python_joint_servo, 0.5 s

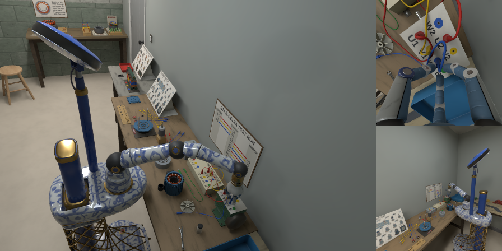R joints 18 63 -39 42 40 80 17, 627 -320 199, 11 3 -99, 49 -87 3, 18, tips 0 -17 146, 14 9 146, -13 10 145. Torso joints 586. Base. Camera -45 -969 1302, 37 72 -59, 92 -38 11
arm.servo_j([0.317, 1.092, -0.685, 0.730, 0.695, 1.398, 0.291])
arm.gripper.move(0.018)
arm.move_thumb(0.000, -0.017, 0.146)
arm.move_index(0.014, 0.009, 0.146)
arm.move_middle(-0.013, 0.010, 0.145)
torso.move(0.586)
base.move(0.000, 0.000, 0.000)

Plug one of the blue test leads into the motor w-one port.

arm.servo_j([0.315, 1.089, -0.685, 0.738, 0.696, 1.395, 0.289])
arm.gripper.move(0.012)
arm.move_thumb(0.000, -0.014, 0.146)
arm.move_index(0.012, 0.006, 0.146)
arm.move_middle(-0.012, 0.007, 0.146)
base.move(0.000, 0.000, -0.001)
